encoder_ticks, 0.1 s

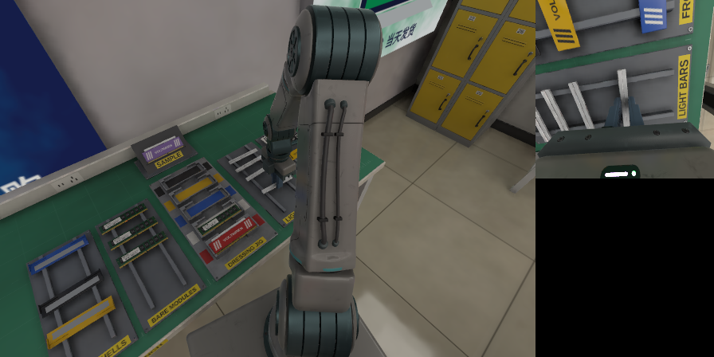R joints 30 30 11 119 -11 32 71, 468 -154 27, 0 0 -100, -99 -14 0, 13. Torso joints 520. Base. Camera -7 115 674, 59 -29 -76, -44 -90 0
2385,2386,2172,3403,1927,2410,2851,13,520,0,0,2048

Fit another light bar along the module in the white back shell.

2381,2356,2180,3406,1938,2437,2850,7,520,0,0,2048
